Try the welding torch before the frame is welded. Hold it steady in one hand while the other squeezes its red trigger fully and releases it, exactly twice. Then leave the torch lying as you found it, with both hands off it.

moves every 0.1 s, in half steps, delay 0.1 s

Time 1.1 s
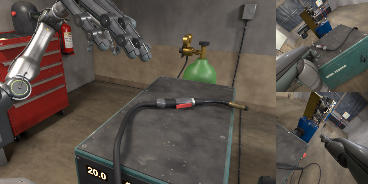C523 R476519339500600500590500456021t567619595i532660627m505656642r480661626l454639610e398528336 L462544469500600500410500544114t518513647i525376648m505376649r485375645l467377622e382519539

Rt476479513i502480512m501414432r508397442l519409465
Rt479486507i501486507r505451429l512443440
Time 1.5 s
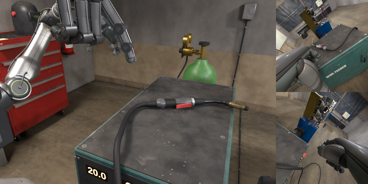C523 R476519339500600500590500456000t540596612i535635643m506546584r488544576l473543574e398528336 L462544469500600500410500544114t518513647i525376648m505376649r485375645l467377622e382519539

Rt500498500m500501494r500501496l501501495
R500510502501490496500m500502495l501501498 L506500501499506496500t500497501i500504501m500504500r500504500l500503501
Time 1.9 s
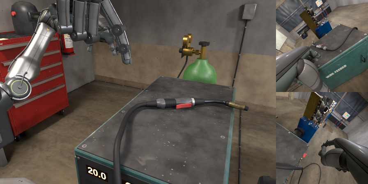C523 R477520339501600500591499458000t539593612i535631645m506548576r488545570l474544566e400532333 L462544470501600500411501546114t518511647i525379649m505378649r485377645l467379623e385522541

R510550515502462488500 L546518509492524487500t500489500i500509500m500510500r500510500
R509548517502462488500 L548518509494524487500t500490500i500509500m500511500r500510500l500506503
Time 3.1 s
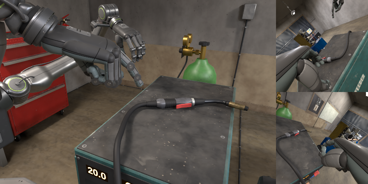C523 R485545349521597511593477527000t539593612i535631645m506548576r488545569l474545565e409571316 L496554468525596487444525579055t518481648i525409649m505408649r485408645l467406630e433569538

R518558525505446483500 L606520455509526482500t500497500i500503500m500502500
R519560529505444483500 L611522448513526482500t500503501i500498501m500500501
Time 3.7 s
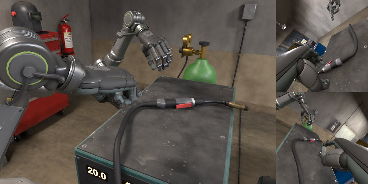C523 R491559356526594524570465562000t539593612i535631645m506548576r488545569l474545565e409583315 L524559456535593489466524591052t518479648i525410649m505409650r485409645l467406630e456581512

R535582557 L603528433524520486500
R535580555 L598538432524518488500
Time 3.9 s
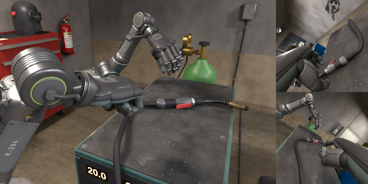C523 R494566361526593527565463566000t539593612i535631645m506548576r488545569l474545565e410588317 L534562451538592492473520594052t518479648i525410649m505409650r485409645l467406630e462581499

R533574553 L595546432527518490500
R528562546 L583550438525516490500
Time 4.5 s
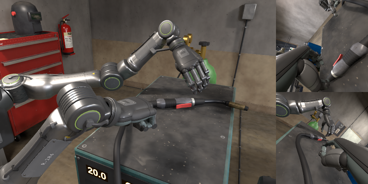C523 R502584373526593527565463566000t539593612i535631645m506548576r488545569l474545565e411598328 L556574435544590504489501599052t518479648i525410649m505409650r485409645l467406630e469574471

hold
R496498501
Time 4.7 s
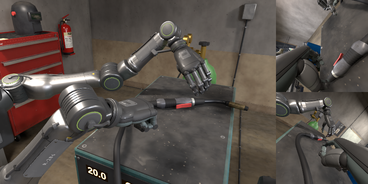C523 R503584373526593527565462566000t539593612i535631645m506548576r488545569l474545565e411598329 L557574435545589505489500599052t518479648i525410649m505409650r485409645l467406630e469574470

hold
hold
L494494501
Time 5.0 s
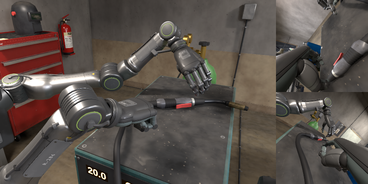C523 R503584374526593527565462566000t539593612i535631645m506548576r488545569l474545565e411598329 L557574435545589505489500599052t518479648i525410649m505409650r485409645l467406630e469574470

R494496499
L494494499
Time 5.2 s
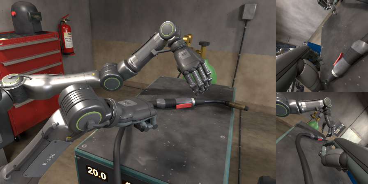C523 R502584374526593527565462566000t539593612i535631645m506548576r488545569l474545565e411598329 L557574435545589505489500599052t518479648i525410649m505409650r485409645l467406630e469574470

L494496499
R496496499
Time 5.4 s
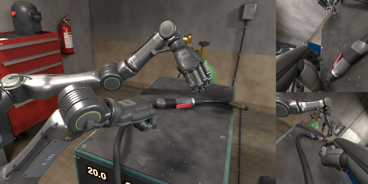C523 R502584374526593527565462566000t539593612i535631645m506548576r488545569l474545565e411599329 L557573435545589505489500599052t518479648i525410649m505409650r485409645l467406630e469574470

hold
hold
L506520501
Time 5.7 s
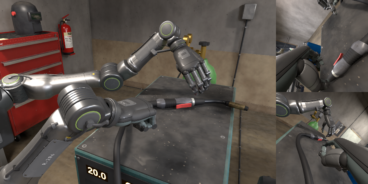C523 R502584373526593527565462566000t539593612i535631645m506548576r488545569l474545565e411599329 L557574435545589505489500599052t518479648i525410649m505409650r485409645l467406630e469575470

L514542502
L516564501
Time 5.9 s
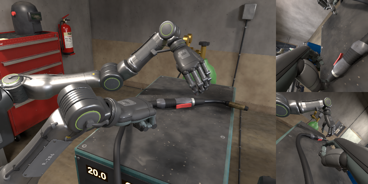C523 R502584373526593527565462566000t539593612i535631645m506548576r488545569l474545565e411599329 L557574435546589505489500599052t518479648i525410649m505409650r485409645l467406630e469575470

L511568502
L504556501498500500500
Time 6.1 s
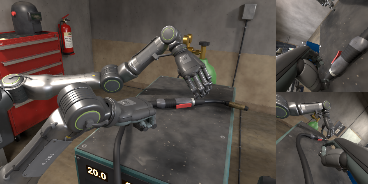C523 R502584373526593527565462566000t539593612i535631645m506548576r488545569l474545565e411599329 L560581435545589505489500599052t518479648i525410649m505409650r485409645l467406630e470580471

L500542500
L498522500
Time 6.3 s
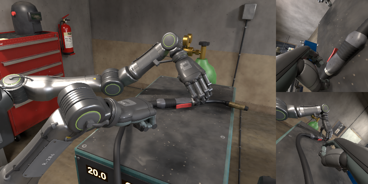C523 R502584373526593527565462566000t539593612i535631645m506548576r488545569l474545565e411599329 L560586435545589505489500599052t518479648i525410649m505409650r485409645l467406630e470583472

hold
hold
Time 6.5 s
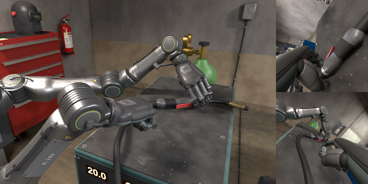C523 R502584374526593527565462566000t539593612i535631645m506548576r488545569l474545565e411599329 L560589435545589505489500599052t518479648i525410649m505409650r485409645l467406630e470585473

hold
R498502500 Lt500498500i500502500m500503500r500502500l500501500
R498504500 Lt500495500i500505500m500506500r500505500l500504500
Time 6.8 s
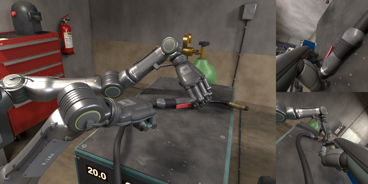C523 R502584373526593527565462566000t539593612i535631645m506548576r488545569l474545565e411599329 L560589435545589504489501599052t518479648i525410649m505409650r485409645l467406630e470585473

R498508500 Lt500495500i500505500r500505500l500504500
R498508498 Lt500495500i500505500m500506500r500505500l500504500
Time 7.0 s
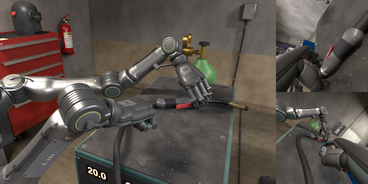C523 R502584374526593527565462566000t539593612i535631645m506548576r488545569l474545565e411599329 L560589435545589504489501599048t518478648i525412649m505412650r485411645l467408630e470585473

R498508498 Lt500496500i500505500m500506500r500505500l500505500
R498508498 Lt500496500i500505500m500506500r500505500
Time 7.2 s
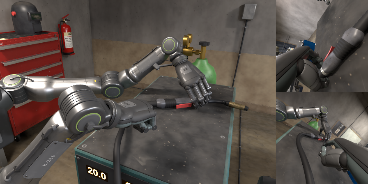C523 R502586374526593527565462566000t539593612i535631645m506548576r488545569l474545565e411600329 L560589435545589504489501599039t518474648i525416649m505417650r485415645l467411630e470585473

R498508500 Lt500496500i500505500m500506500r500505500l500505500
R498508500 Lt500495500i500505500m500506500r500505500l500505500
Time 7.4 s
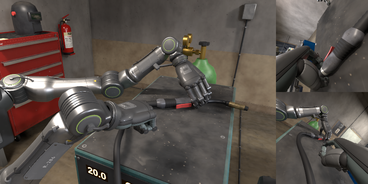C523 R502586373526593527565462566000t539593612i535631645m506548576r488545569l474545565e411600329 L560589435545589504489501599035t518472648i525419649m505420650r485418645l467414630e470585473

R498508500 L498498498t500499500i500505500m500506500r500505500l500505500
R498508498 Li500505500m500506500r500505500l500505500
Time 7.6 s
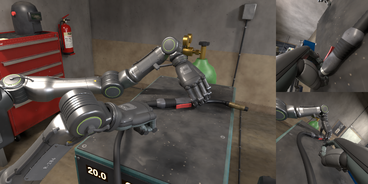C523 R502587374526593527565462566000t539593612i535631645m506548576r488545569l474545565e411601329 L560589436545589504489501599028t518470648i525423649m505425650r485422645l467418630e470585473

R498506498500498500500 Lt500498500i500501500m500502499r500505500l500505500
R498506498 Lt501483496i500505498m500503498r500507500l500507500
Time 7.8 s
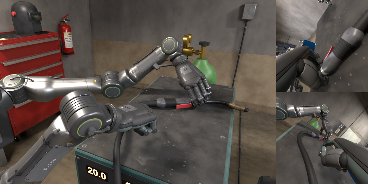C523 R503588374526593527565462566000t539593612i535631645m506548576r488545569l474545565e411602329 L560589435545589504489501599028t518471649i525425650m505427650r485425645l467421630e470585473

Lt502470491i500512496m500506497l500507500
Lt503462486i499518494m500510496
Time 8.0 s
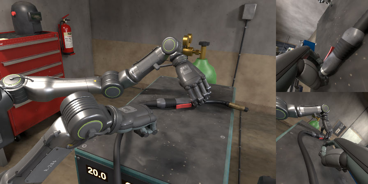C523 R503589374526593527564462567000t539593612i535631645m506548576r488545569l474545565e411602329 L560589435545589504489501599025t518468648i525425649m505426650r485429645l467425630e470585473

Lt504465487m500511495
Li499520493m501513495r500501500l500501500
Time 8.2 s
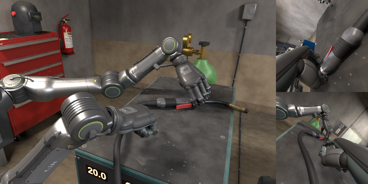C523 R503589374526593527564462567000t539593612i535631645m506548576r488545569l474545565e411602329 L560589436545589504489501599023t518466648i525425649m505425650r485431645l468428630e470585473

hold
hold
hold
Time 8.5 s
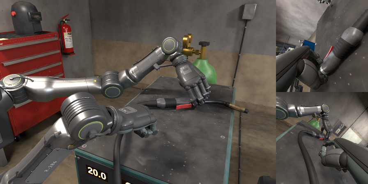C523 R503589374526593527564462567000t539593612i535631645m506548576r488545569l474545565e411602329 L560589436545589504489501599023t518466648i525425649m505425650r485432645l468429630e470585473

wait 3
R500500498 L492490489501506494500
R504502499 L489484480502510489500
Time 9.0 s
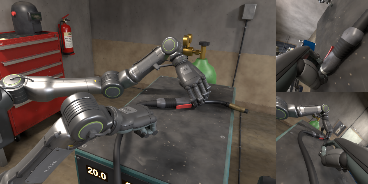C523 R503589374526593527564462567000t539593612i535631645m506548576r488545569l474545565e411602329 L560589435545589504489500599023t518466648i525425649m505425650r485432645l468429630e470585473

R507504503 L482480466502516488500
R507504505 L481478458500520488500
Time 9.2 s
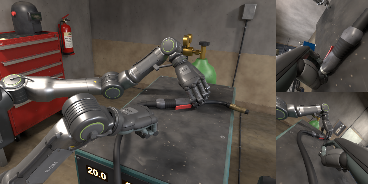C523 R504590374526593527564463567000t539593612i535631645m506548576r488545569l474545565e411602329 L560588433549587503494500600023t518466648i526424649m505425650r485432645l468429630e470587473

R507504505 L478482451499526492500
R509506505 L475486445499528496500
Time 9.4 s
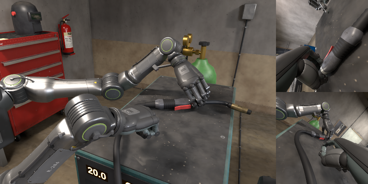C523 R505590374526593527564463567000t539593612i535631645m506548576r488545569l474545565e411601330 L558587428552585499502500600023t518466648i526424649m505425650r485432645l468429630e470587472

R509508505 L474488439500532500500
R509508505 L472490436500532500500
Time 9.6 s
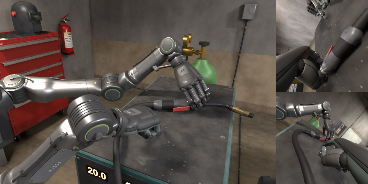C523 R506591375526593527564463567000t539593612i535631645m506548576r488545569l474545565e411601330 L556587423552585494511500599023t518466648i526424649m505425650r485432645l468429630e470586469

R507506505 L470492436500534500500
R509506505 L468492436498534500500
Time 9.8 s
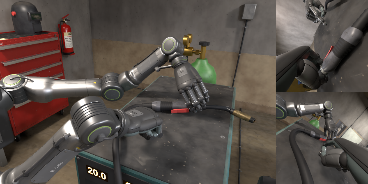C523 R507592375526593527564463567000t539593612i535631645m506548576r488545569l474545565e411601331 L555586419551585490519500598023t518466648i526424649m505425650r485432645l468429630e470585467

R507506505 L466492441498532500500
R507504503 L467492443500532502500
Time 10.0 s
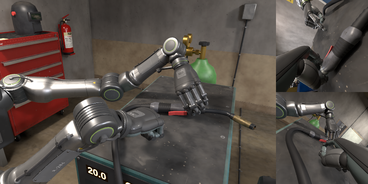C523 R508593375526593527564463567000t539593612i535631645m506548576r488545569l474545565e411600331 L552586413550585485529500596023t519466648i526424649m505425650r485432645l468429630e470584464

R507504503 L469496448501528504500
R507504503 L472500452503526506500
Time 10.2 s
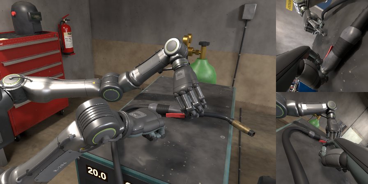C523 R509594376526593527564463567000t539593612i535631645m506548576r488545569l474545565e411600332 L550586408548585480538500593023t519466648i525424650m505425650r485432645l468429630e471583460

R505504505 L476506461504520510500
R503502504 L481510469506516511500
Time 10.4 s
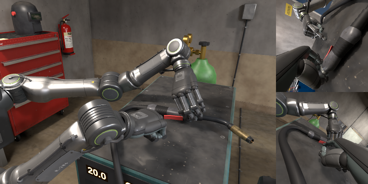C523 R510594376526593527564463567000t539593612i535631645m506548576r488545569l474545565e411599332 L547587403544587477546500589023t519465648i525424650m505425650r485432645l468429630e470580455

R500500502 L485506480506510509500
hold
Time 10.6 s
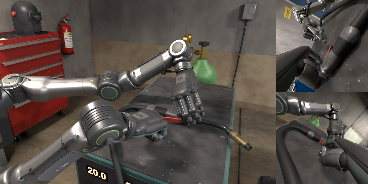C523 R510595377526593527564463567000t539593612i535631645m506548576r488545569l474545565e411599332 L547589401541588477549500587023t520465648i525424650m505426650r485432645l468429630e470578453

hold
L494496501
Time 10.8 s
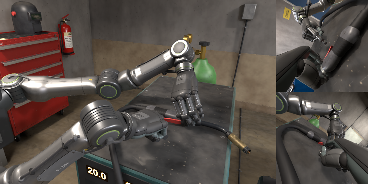C523 R510595377526593527564462567000t539593612i535631645m506548576r488545569l474545565e412599333 L546589400539589477550500587023t520465648i525424650m505426650r485432645l468429630e470575451

hold
hold
